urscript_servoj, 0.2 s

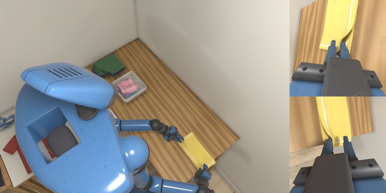R joints 47 -3 94 51 -86 -148, 451 -359 840, 63 47 -62, 72 -4 69, 30. L joints -37 -1 92 17 -42 -77, 467 -132 840, 48 -61 -63, -77 4 -64, 13. Torso joints 711. Base. Camera -26 -515 2378, 28 44 -85, 80 -60 -5
servoj([0.8180, -0.0462, 1.6346, 0.8932, -1.4929, -2.5768]) # right
rq_move(173) # right
servoj([-0.6494, -0.0133, 1.6001, 0.2941, -0.7328, -1.3381]) # left
rq_move(219) # left
set_torso([0.711])
set_base([0.000, 0.000, 0.0000])

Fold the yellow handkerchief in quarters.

servoj([0.8300, -0.0575, 1.6527, 0.8938, -1.5064, -2.5798]) # right
rq_move(147) # right
servoj([-0.6572, -0.0284, 1.6196, 0.2846, -0.7350, -1.3257]) # left
rq_move(162) # left
set_base([0.000, 0.000, -0.0004])
